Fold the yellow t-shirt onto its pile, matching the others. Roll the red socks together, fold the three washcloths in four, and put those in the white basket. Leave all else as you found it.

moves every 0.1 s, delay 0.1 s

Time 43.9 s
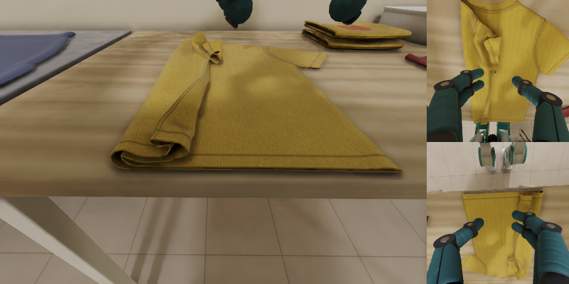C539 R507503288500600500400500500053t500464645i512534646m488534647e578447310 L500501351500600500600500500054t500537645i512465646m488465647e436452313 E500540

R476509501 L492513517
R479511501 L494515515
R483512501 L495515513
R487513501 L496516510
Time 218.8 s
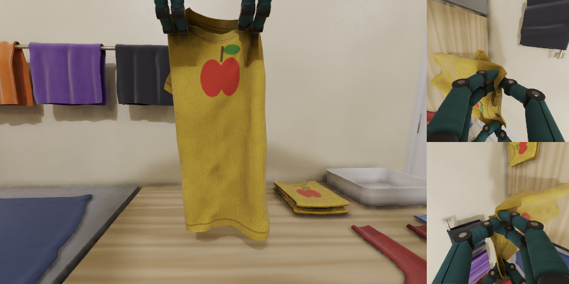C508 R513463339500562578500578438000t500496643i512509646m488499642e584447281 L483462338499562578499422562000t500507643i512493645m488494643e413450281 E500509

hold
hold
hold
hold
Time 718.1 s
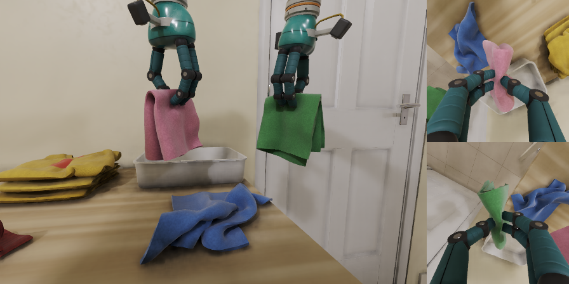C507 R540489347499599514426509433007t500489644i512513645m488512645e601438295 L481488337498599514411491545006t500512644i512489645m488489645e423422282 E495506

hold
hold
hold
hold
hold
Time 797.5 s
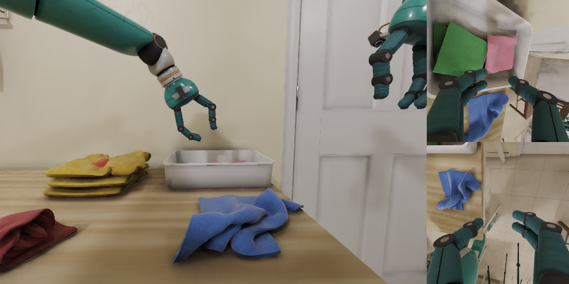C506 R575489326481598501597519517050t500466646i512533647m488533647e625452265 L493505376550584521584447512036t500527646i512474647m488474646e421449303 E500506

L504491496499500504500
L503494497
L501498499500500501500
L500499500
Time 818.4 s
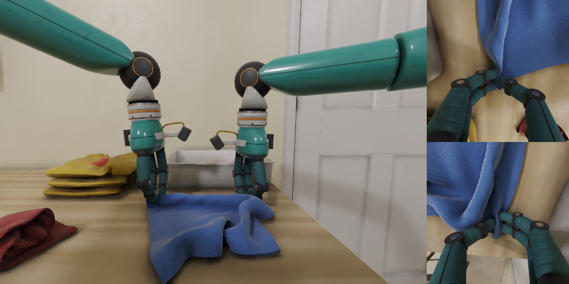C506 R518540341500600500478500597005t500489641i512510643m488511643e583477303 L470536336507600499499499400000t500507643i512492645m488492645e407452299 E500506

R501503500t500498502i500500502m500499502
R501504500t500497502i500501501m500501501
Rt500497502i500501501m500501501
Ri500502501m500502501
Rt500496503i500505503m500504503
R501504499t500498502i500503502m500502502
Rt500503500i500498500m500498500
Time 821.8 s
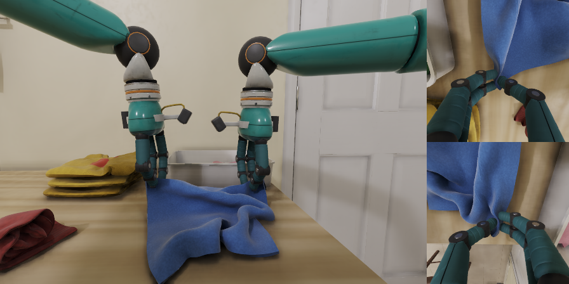C506 R519529339499600506483494598001t500490643i512509645m488509645e586472302 L470526335506600506500506400000t500507643i512492645m488492645e405446296 E500506

R501471490504504501500 L502474493504500501500
R502472488504504501500 L502474492505500500500
R503472486504504502500 L503474490505500500500
R503473485505504502500 L503474488504500500500
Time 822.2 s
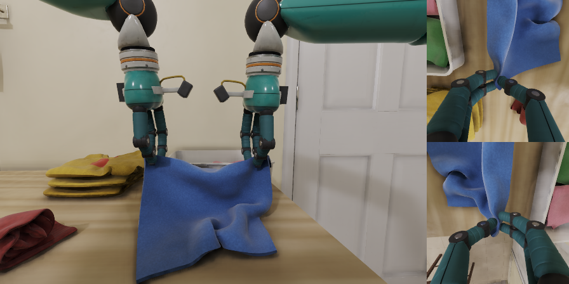C506 R519516334497599512490488599001t500491643i512509645m488509645e590465300 L471514333506599513500513401000t500507643i512492645m488492645e403439292 E500506

R503474484505504501500e509483494 L503475486504499500500e497483489
R502475482504504501500e507483494 L503476484504499500500t500489495
R502475481504504501500e508486494 L502477483505500500500
R502477481504504501500i500489496e506486495 L501478483505500500500
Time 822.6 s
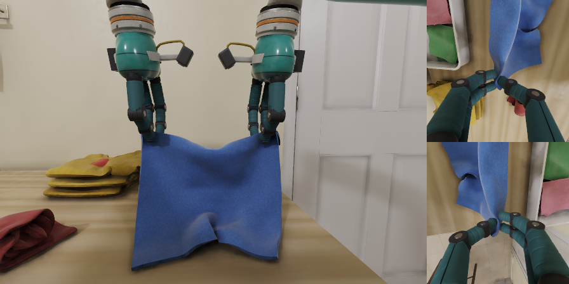C506 R521504327496598520496480598001t500491643i512509645m488509645e594459297 L473503327506598520501520402000t500507643i512492645m488492645e401432287 E500506

R501479481504503501500 L501479483504500500500
R500480481505502501500 L501480482505500500500
R501482479505501500500m500489496 L500482480505500500500
R500482478505501500500 L500482479505499500500m500510497
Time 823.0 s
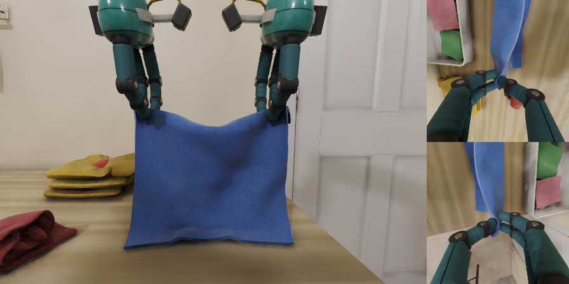C506 R521494318495596528501472596001t500491643i512509646m488509645e597452294 L473493318506596529501529404000t500507643i512491645m488492645e398427281 E500506

R500483478505501500500 L500484478505499500500e495495491
R500485479505500500500m500489495 L500485478505500500500m500510496e495500494
R500489482504500500500 L500488481504500500500t500488494e496503498
R500491486503500500500 L500491485503500500500e498503500
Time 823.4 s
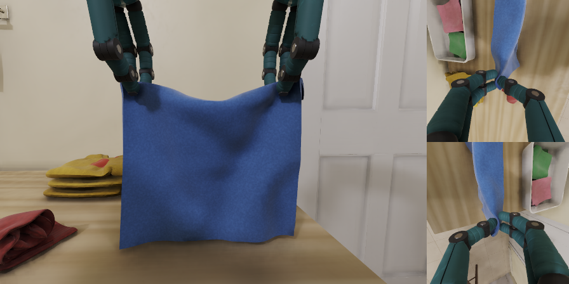C506 R521487310495594535502465594001t500491643i512509646m488509646e597448293 L473486310506593536502536407000t500507643i512492645m488492646e396425278 E500506

R500494490502500500500 L500495490502500500500e499502500
R500497493501500500500 L500497493
L500498496501500500500
hold
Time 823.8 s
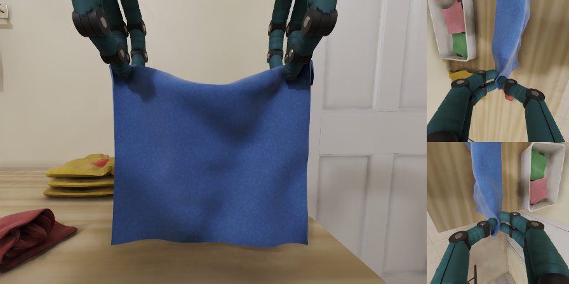C506 R521484305495592539502462592001t500491643i512509646m488509646e596445292 L473483305506592539502539408000t500507643i512491645m488492646e395426277 E500506

hold
hold
hold
hold
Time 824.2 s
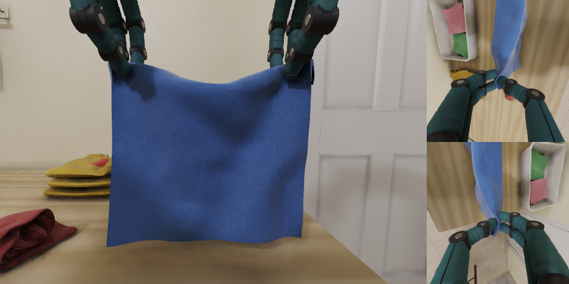C506 R521484305495592538502462592001t500491643i512509646m488509646e596445292 L473483305506592540502540408000t500507643i512491645m488492646e395425277 E500506

hold
hold
hold
hold
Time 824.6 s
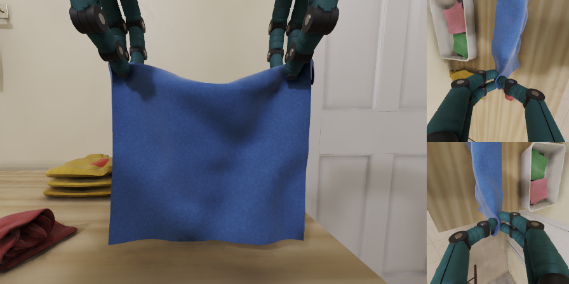C506 R521484305495592538502462592001t500491643i512509646m488509646e596445292 L473483305506592540502540408000t500507643i512491645m488492646e395425277 E500506

hold
hold
hold
hold
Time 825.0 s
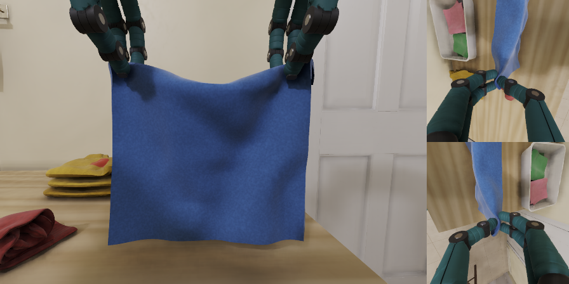C506 R521484305495592538502462592001t500491643i512509646m488509646e596445292 L473483305506592540502540408000t500507643i512491645m488492646e395425277 E500506

hold
hold
hold
hold
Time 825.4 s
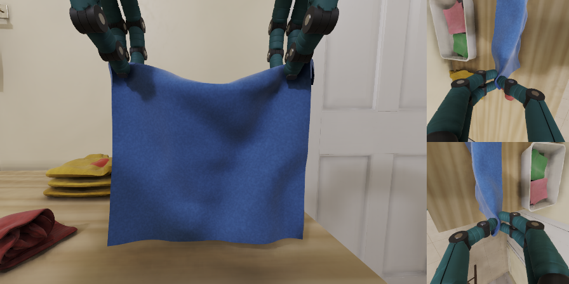C506 R521484305495592538502462592001t500491643i512509646m488509646e596445292 L473483305506592540502540408000t500507643i512491645m488492646e395425277 E500506

hold
hold
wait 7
R500501501501500500500 L500502501
R500503503 L500504503
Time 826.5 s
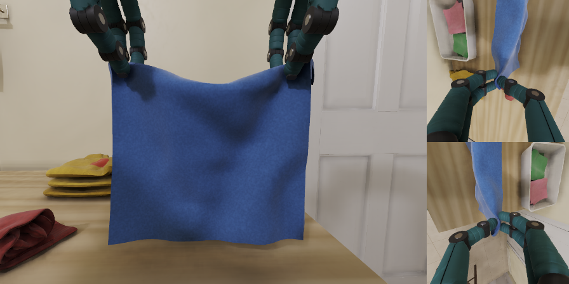C506 R521484305495592539502461592001t500491643i512509646m488509646e596445292 L473483305506592540502540408000t500507643i512491645m488492646e395425277 E500506

R501506505t500512495 L500507505
R501509508 L500509507499500501500
R501511511 L500511510
R501512513i500488495 L500513513
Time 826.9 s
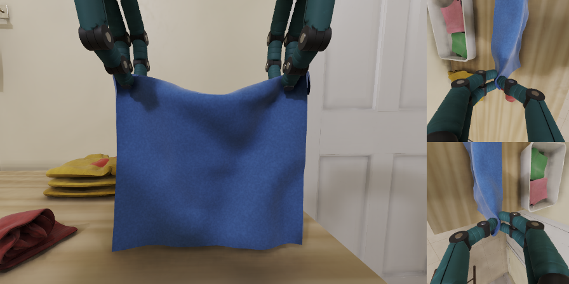C506 R521487308495592539502461592001t500491643i512509646m488509646e597447292 L473487307505592539502539408000t500507643i512491645m488492646e395427279 E500506

R501513516t500513494 L499514515
R500512517 L499513516
R500511518e501506501 L500512518500499500500
R500510519e501506501 L500511520
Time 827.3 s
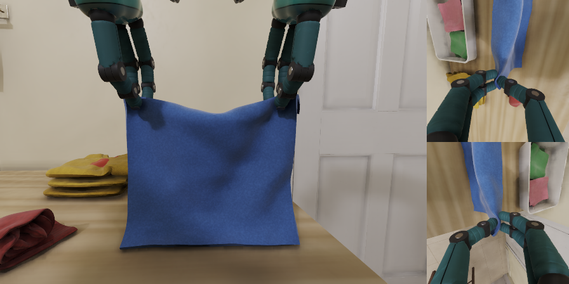C506 R522493315495592539502461592001t500491643i512509646m488509646e598451293 L473492314505592539502539408000t500507643i512491645m488492646e396430282 E500506

R500511520e500508502 L500511521
R500511520e499507502 L500511520
R500511519 L499512519
R500512518 L499512519
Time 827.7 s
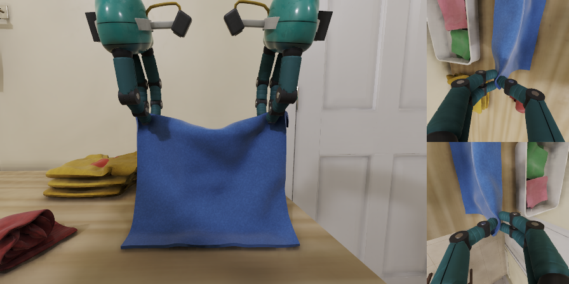C506 R522498323495592539502461592001t500491643i512509646m488509646e598454294 L473498323504592538502538408000t500507643i512491645m488492646e397434285 E500506

R500513518 L500513519
R500513518 L500514518
R500514517 L500515517
R500514516 L500515516e504505505
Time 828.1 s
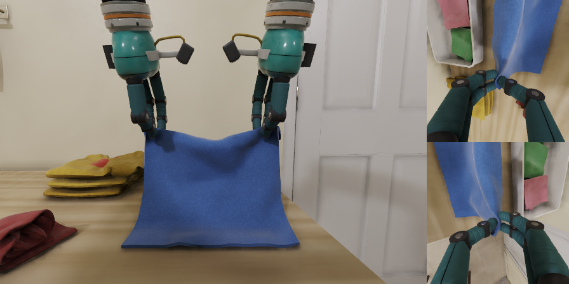C506 R522504331495592539502461592001t500491643i512509646m488509646e598458295 L473504331504592538502538408000t500507643i512491645m488492646e398438288 E500506

R500515515501501500500 L499515515
R500514514 L500514514
R500513513 L500514513501500500500
R500514511501500500500 L500515512502500500500
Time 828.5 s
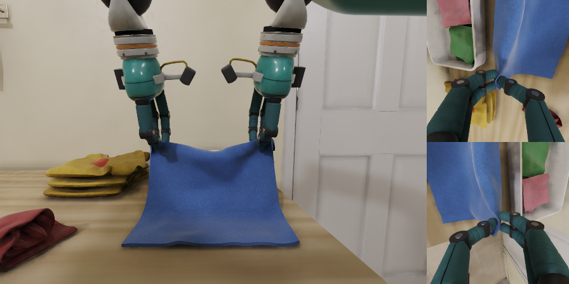C506 R522510339496592540503460592001t500491643i512509646m488509646e596463297 L473511338504592539502539408000t500507643i512491645m488492646e401441292 E500506

R500512509 L500512510
R500510507501500500500 L499510507
R500507504 L499507505
R500504503 L500504502
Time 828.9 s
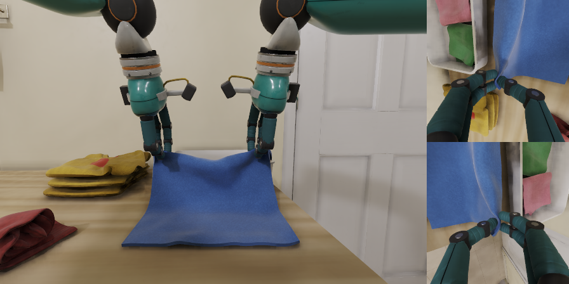C506 R522515341496591541502459591001t500491643i512509646m488509646e596465297 L472515342504592540502540408000t500507643i512491645m488492646e401444293 E500506

L500502501
hold
L500500500
hold
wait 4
